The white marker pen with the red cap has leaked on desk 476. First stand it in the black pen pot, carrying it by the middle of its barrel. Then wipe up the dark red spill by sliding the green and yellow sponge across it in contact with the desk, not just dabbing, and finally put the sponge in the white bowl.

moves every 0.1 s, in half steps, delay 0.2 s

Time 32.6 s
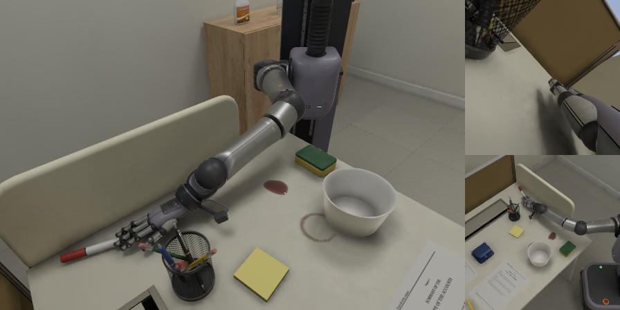C538 R451637343470593478418463457025t546587563i522620582m504629586r484623580e533593419

Rr503496504
hold
Rr503497503
hold
R500500500500500498500m497498502
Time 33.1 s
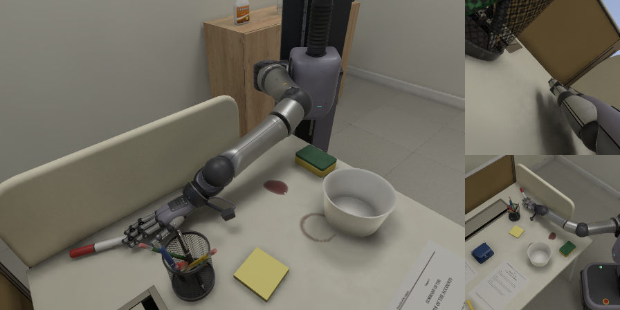C538 R453636344469593478418463457025t546587563i522620582m504629586r485621582e536593419

hold
hold
Rr503498503
Re490480501
Re484464503
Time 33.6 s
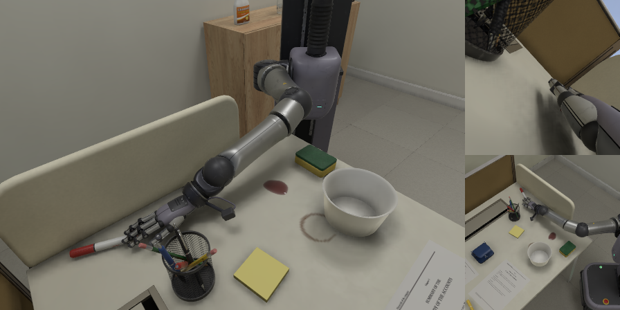C538 R453636344470593478418463457025t546587563i522620582m504629586r485621582e536592419

Rr504497504e480458503
Re478460504
Rr504497503e476460506
Re474462506
Re474464506
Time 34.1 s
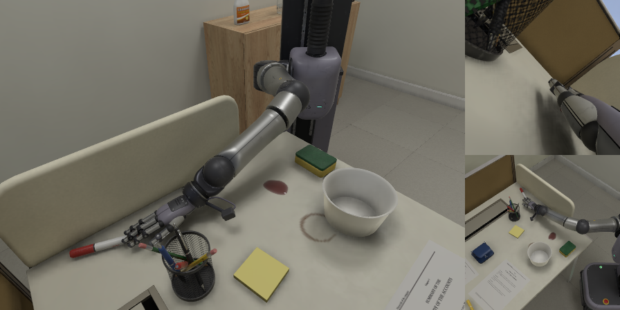C538 R453636344469593478418463457025t546587563i522620582m504629585r485622582e533586420

Rm496498502e474468506
Re472468506
Re470470506
Re468470508
Re466472508
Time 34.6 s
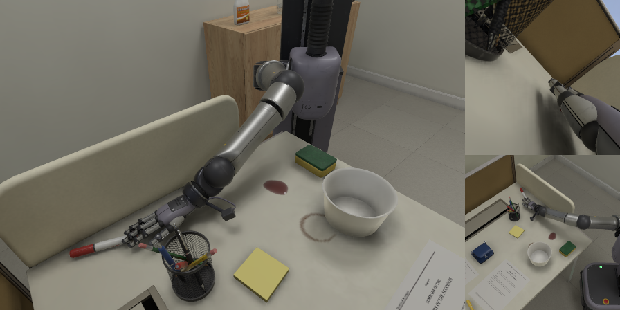C538 R453636344469593478418463457025t546587563i522620582m504629585r485621582e528580421

Re464472508
Re461472511
Re457472511
Rm496498503e451472513
R500502500e445472516
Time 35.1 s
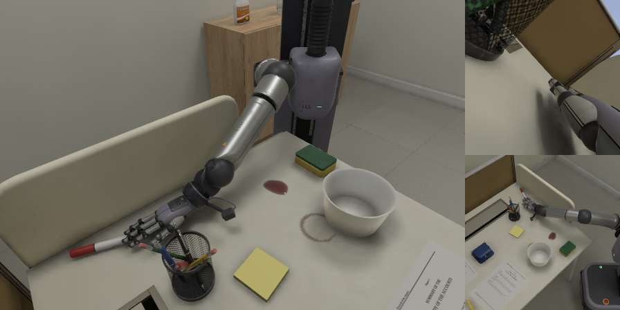C538 R453636344469593478418463457025t546587563i522620582m504629585r485622582e522574423

Re437474518
R504500500m496496504r504498503
R508500501m496495505e471486512
R514500505e492488507
R521502509500502498500m495498502r504498502e504488506
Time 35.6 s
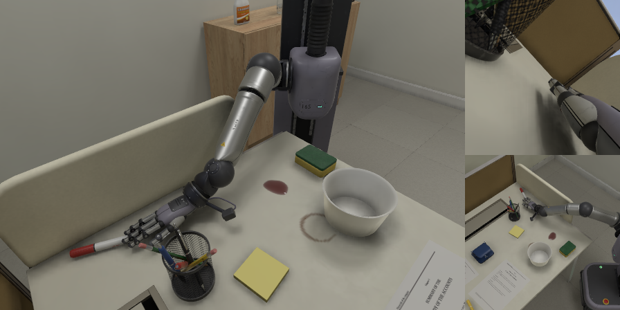C538 R454636344469593478418462457025t546587563i522620582m504629586r485622582e515570425

R525502510m495499501r504498502
R527502510500504498500
R529500510r504499501
R529500512r504498501
R533500512500504498500m496497502
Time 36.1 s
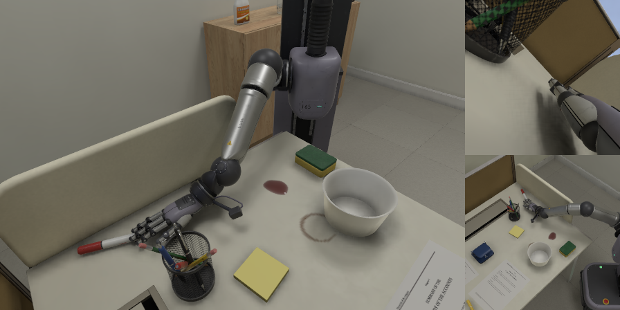C538 R458636346469593478417463458025t546587563i522620582m504629585r485622582e517568426

R535498512500504496500r504497502
R537498510r504497503
R541496509502504494500m496497503
R545496509501504492500m496498501r504497504
R549494509501504490500r504498503
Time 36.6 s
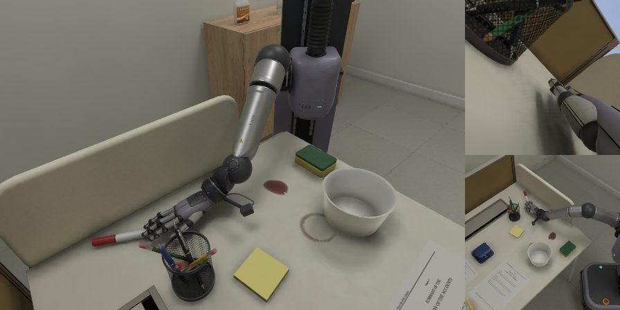C538 R465636347470593479416464460025t546587563i522620582m504629585r485621581e521565427

R553492508501504486500m496499501r504497503
R557490508501504484500m496500500
R561488508501506482500r504498503
R565486506499506480500m496499502r503500501
R570484503498506478500m496497504
